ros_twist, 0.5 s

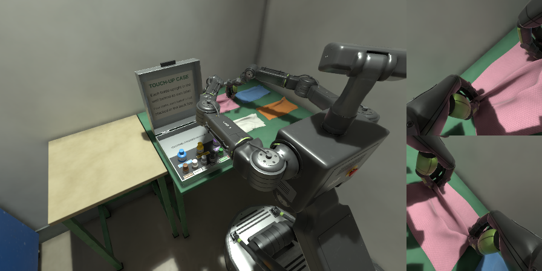R 700 -137 833, -1 2 -100, 93 36 0, 1, tips 16 43 122, 21 57 124, 4 62 124, -13 58 122, -28 60 109. L 698 48 832, 0 6 -100, -100 -4 -1, 1, tips 16 -44 121, 21 -60 124, 5 -61 125, -12 -59 122, -28 -61 109. Base. Camera -174 530 1497, 65 -34 -68, -47 -88 -1

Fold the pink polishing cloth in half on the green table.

right_twist: {linear: {x: 0.000, y: -0.001, z: 0.019}, angular: {x: 0.00, y: 0.00, z: 0.00}}
right_gripper: {position: 0.000}
right_thumb: {thumb_x: 0.000, thumb_y: 0.000, thumb_z: 0.000}
right_index: {index_x: 0.000, index_y: 0.000, index_z: 0.000}
right_middle: {middle_x: 0.000, middle_y: 0.000, middle_z: 0.000}
right_ring: {ring_x: -0.001, ring_y: -0.002, ring_z: 0.000}
right_little: {little_x: 0.000, little_y: -0.002, little_z: 0.000}
left_twist: {linear: {x: 0.000, y: 0.000, z: 0.021}, angular: {x: 0.00, y: 0.00, z: 0.00}}
left_gripper: {position: 0.000}
left_thumb: {thumb_x: 0.000, thumb_y: -0.003, thumb_z: 0.000}
left_index: {index_x: 0.000, index_y: 0.002, index_z: 0.000}
left_middle: {middle_x: 0.000, middle_y: 0.005, middle_z: -0.002}
left_ring: {ring_x: 0.000, ring_y: 0.006, ring_z: 0.000}
left_little: {little_x: 0.000, little_y: 0.005, little_z: 0.000}
cmd_vel: {linear: {x: 0.000, y: 0.000}, angular: {z: 0.000}}
